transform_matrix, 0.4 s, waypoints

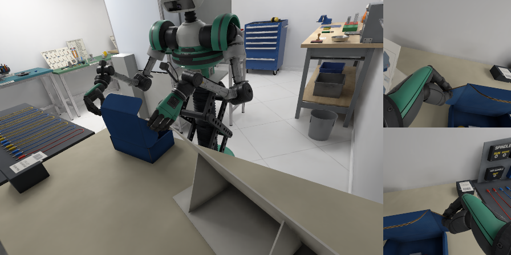R 606 -145 996, 26 65 -71, 93 -36 0, 0, tips 15 37 124, 19 50 125, 4 51 124, -14 50 123, -27 49 110. L 602 160 997, 29 -65 -71, -92 -40 -1, 0, tips 15 -37 124, 19 -49 125, 4 -51 124, -13 -51 123, -28 -49 109. Base. Camera 1019 653 1333, -69 -52 -51, -54 83 -11
right matrix: 0.256 0.931 0.260 0.606 0.662 -0.364 0.654 -0.145 0.704 0.005 -0.710 0.996; gripper: 0.000; thumb: 0.015 0.037 0.124; index: 0.019 0.050 0.125; middle: 0.004 0.051 0.124; ring: -0.014 0.050 0.123; little: -0.027 0.049 0.110
left matrix: 0.277 -0.916 0.290 0.602 -0.649 -0.401 -0.647 0.160 0.709 -0.009 -0.705 0.997; gripper: 0.000; thumb: 0.015 -0.037 0.124; index: 0.019 -0.049 0.125; middle: 0.004 -0.051 0.124; ring: -0.013 -0.051 0.123; little: -0.028 -0.049 0.109
base: 0.000 0.000 0.000

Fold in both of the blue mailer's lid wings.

right matrix: 0.448 0.773 0.448 0.589 0.548 -0.634 0.546 -0.136 0.706 0.001 -0.708 0.996; thumb: 0.017 0.057 0.115; index: 0.019 0.038 0.120; middle: 0.004 0.048 0.122; ring: -0.012 0.045 0.120
left matrix: 0.468 -0.749 0.468 0.586 -0.529 -0.662 -0.531 0.150 0.708 0.001 -0.707 0.995; thumb: 0.017 -0.059 0.115; index: 0.019 -0.037 0.120; middle: 0.004 -0.047 0.122; ring: -0.011 -0.045 0.120
